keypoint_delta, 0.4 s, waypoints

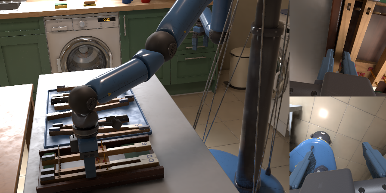R 319 602 1985, 0 100 0, 71 0 70, 94. L -169 602 798, 0 100 0, -23 0 97, 19. Base. Camera 658, -1 42 91, 100 2 0

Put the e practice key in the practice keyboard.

L500491501499500508503500491 B500500500
